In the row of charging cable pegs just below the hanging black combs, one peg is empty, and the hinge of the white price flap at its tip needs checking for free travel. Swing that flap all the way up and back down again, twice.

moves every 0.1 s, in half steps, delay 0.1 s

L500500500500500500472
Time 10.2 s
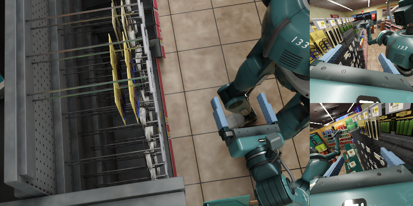C568 R501710454478511403403505522110e516779510 L530710336475507597591537521110e578772289

L491506508500494497500
L480516522500482492500
L470526532502472487500
L464530538500468486500
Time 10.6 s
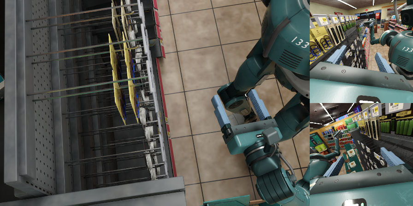C568 R501710454478511403403505522110e516779510 L527713340467508594590533529083e580773289

L461532540500466486500
L461534540502464484500
L463534539502464484500
L463534539502464484500
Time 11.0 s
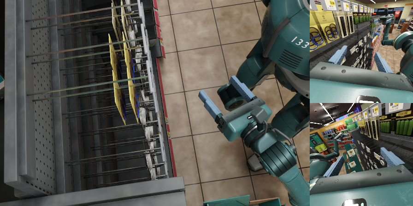C568 R501710454478511403403505522110e516779510 L518720349444513582582523552082e586776287

L464532538502466484500
L464534538500466483500e484482498
L465534539500466483500
L465534539502464484500
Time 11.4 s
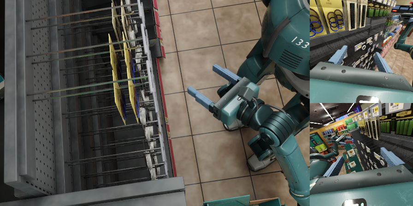C568 R501710454478511403403505522110e516779510 L510728357427521565568513572082e586772285

L464536538502464484500
L464534535502464484500
L464534535502464484500
L467534535502464484500
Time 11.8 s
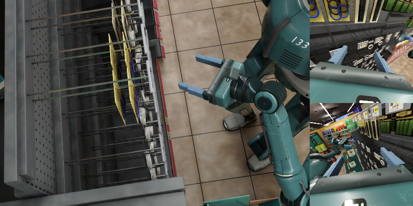C568 R501710454478511403403505522110e516779510 L503735366415530544547506588082e575768289

L467534538500464483500
L467534538500464483500
L470532535500466486500
L471532536500466486500
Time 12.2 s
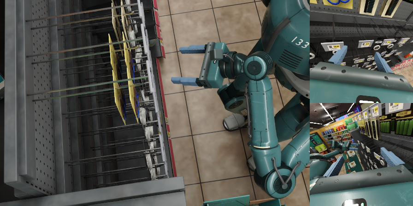C568 R501710454478511403403505522110e516779510 L496743374411540520522501597082e558764301

L471534536502464484500e442454564
L473536538502466484500e454434553
L475530532500470486500e462438550
L481524524500476489500e472454543
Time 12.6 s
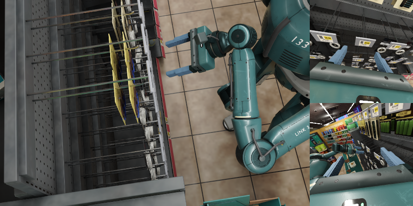C568 R501710454478511403403505522110e516779510 L489750383414550496496500600082e546754314

L488516517502486493500e485464525
L494506508501494496500e494474508
Le500486500
hold
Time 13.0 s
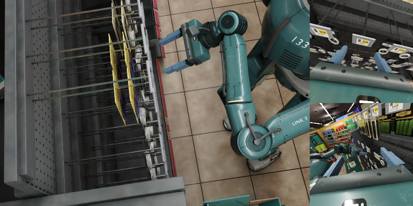C568 R501710454478511403403505522110e516779510 L487753385417554488486500599082e542746320

hold
L487510498e503492494
L473518495e506476492
L466520494e506474492
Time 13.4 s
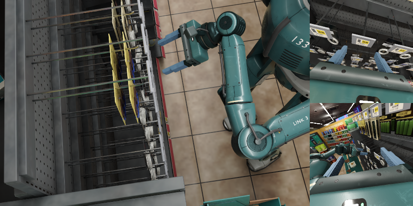C568 R501710454478511403403505522110e516779510 L485755385417554488486500599082e542744320

L465520495e504482493
L470520495e501494499
L476516495500500500497e500502500
L484510498e500502500
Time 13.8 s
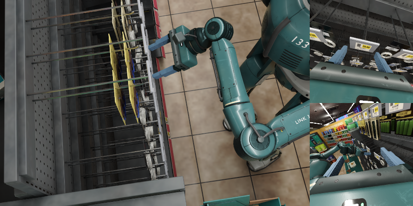C568 R501710454478511403403505522110e516779510 L478759384417555488486500599081e543741318

L492506500500500500497
hold
L500500500500500500497
L500500500
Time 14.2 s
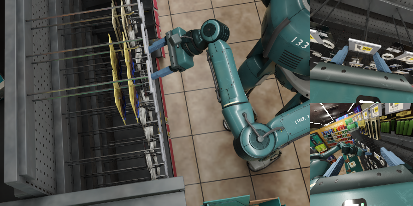C568 R501710454478511403403505522110e516779510 L476760384417555488486500599073e543741319

L500500500500500500497
hold
L501500501500500500497
L507498502501500499500
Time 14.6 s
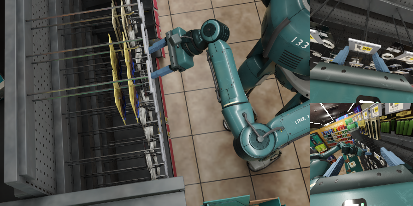C568 R501710454478511403403505522110e516779510 L476760384417555488486500599071e543741319

L517496503501500496500
L530488505502500493500
L537480506502500493500
L531468506502502493496
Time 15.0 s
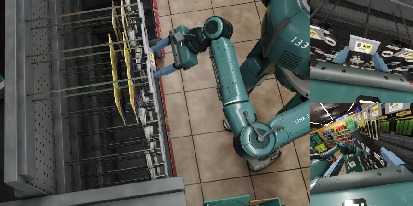C568 R501710454478511403403505522110e516779510 L481759384420558487485501599071e543740319

L524460505503502492508
L514456503504502493500
L504460501506502494500
L499470501506502497500
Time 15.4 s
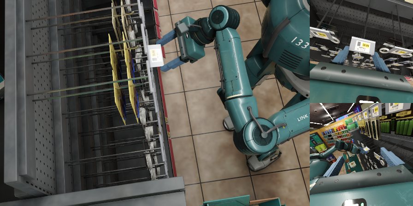C568 R501710454478511403403505522110e516779510 L485751385424564488486502599071e542735320

L496478501504500499500
L496486501
L497490500503498500500
hold
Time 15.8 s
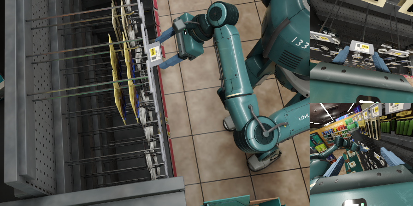C568 R501710454478511403403505522110e516779510 L484748385426566489486501599071e543733321

hold
L500502500500500506500
L501512501500500508500
L501528501500500508500
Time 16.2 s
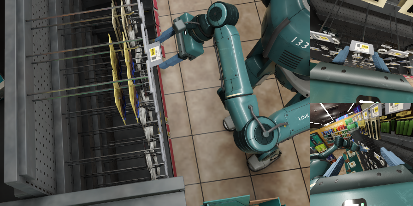C568 R501710454478511403403505522110e516779510 L484748385425565489486500599071e543733321

L499544501500500508500
L484552498497500508500
L472550497496500507500
L462536495496500507500
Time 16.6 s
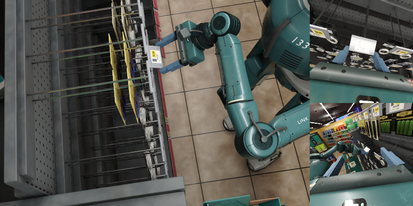C568 R502710454478511403403505522110e516779510 L483756385420559490487498599071e543738318

L459522495496498507500
L466510494496498507500
L475502497497498506500
L483498497
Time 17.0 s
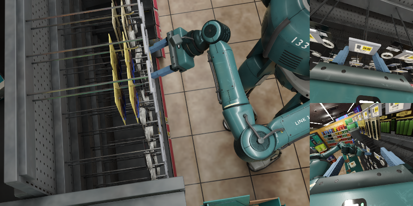C568 R501710454478511403403505522110e516779510 L476760384417554490488500599071e543742318

hold
L500498500
L510498502500498497500
L527492505500498494500
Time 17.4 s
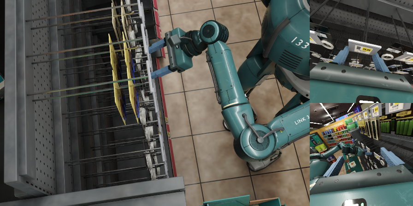C568 R501710454478511403403505522110e516779510 L476760384417554489487500599070e543742318

L542482506500498492500
L541470508502502490500
L532460505504504490500
L520456503504504490500
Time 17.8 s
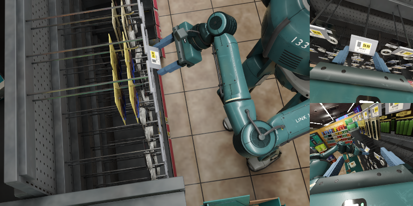C568 R501710454478511403403505522110e516779510 L483756385422561487485501599071e542739320

L510460502504502493500
L501468501504500496500
L500476500503500497500
L501482501501500499500
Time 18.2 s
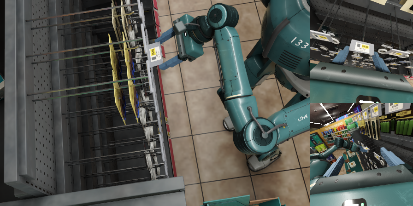C568 R501710454478511403403505522110e516779510 L484748385426566489486500599071e543734320

hold
L504494501500500506500
L507504502
L507522502498500510500
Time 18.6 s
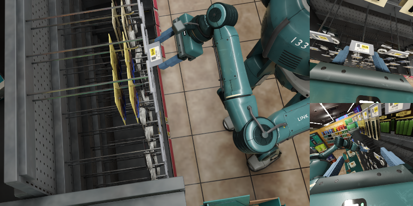C568 R501710454478511403403505522110e516779510 L484748385425566490486500599071e543734321

L503540500498500510500
L490552498497500508500
L475552497496500507500
L462538495496498507500
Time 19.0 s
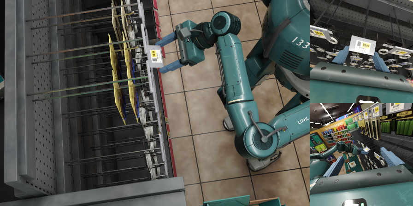C568 R502710454478511403403505522110e516779510 L483755385420559490487498599071e543738318

L458524494496498507500
L465510495496498507500
L473500495497498506500
L483496497
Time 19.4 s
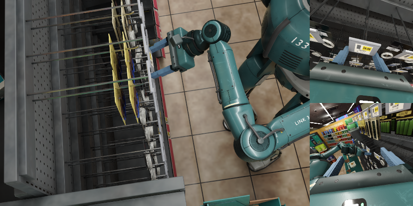C568 R501710454478511403403505522110e516779510 L476760384417555490487500599071e543742318

L490496498
hold
hold
L496498499500498503510
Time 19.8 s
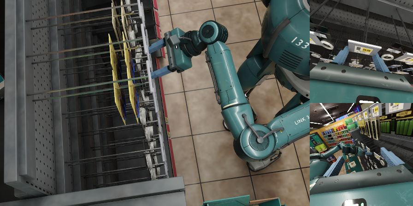C568 R501710454478511403403505522110e516779510 L475760384417554489487500599070e543742318

hold
L497500500
hold
L503500500499500499530
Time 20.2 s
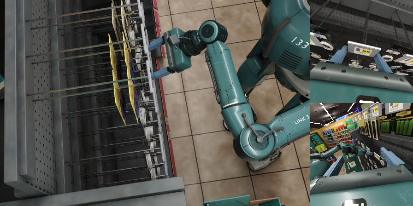C568 R501710454478511403403505522110e516779510 L474760384416553489486500599080e543742318

L518490502
L537478506
L555464508
L568458509e506456500
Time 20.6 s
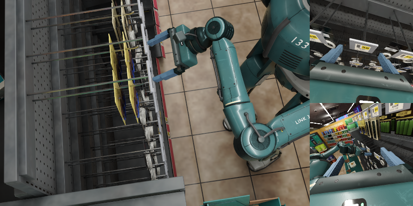C568 R501710454478511403403505522110e516779510 L480756385416553489487500599110e543740318

L561462508e510442499
L547472505e508456500
L525486503
L507496502
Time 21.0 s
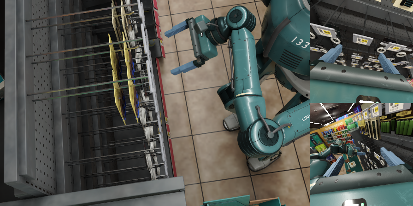C568 R501710454478511403403505522110e516779510 L492749386416553488486500599110e544731318

hold
hold
hold
hold
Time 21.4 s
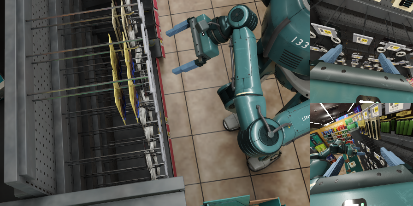C568 R501710454478511403403505522110e516779510 L492749386416553488486500599110e544730318

hold
hold
hold
hold
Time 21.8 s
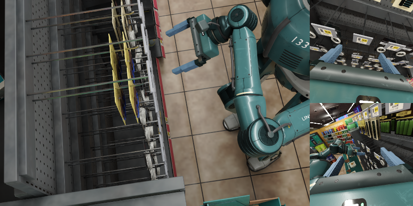C568 R501710454478511403403505522110e516779510 L492749386416553488486500599110e544730318

hold
hold
hold
hold
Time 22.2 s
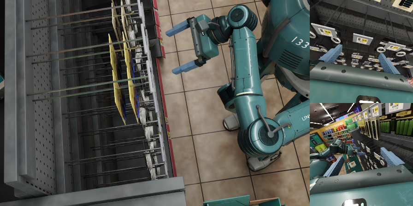C568 R501710454478511403403505522110e516779510 L492749386416553488486500599110e544730318

hold
hold
hold
hold
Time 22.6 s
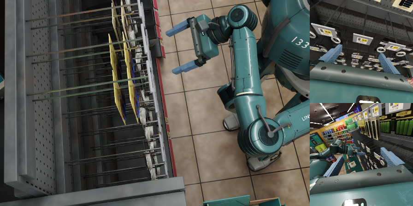C568 R501710454478511403403505522110e516779510 L492749386416553488486500599110e544730318

done
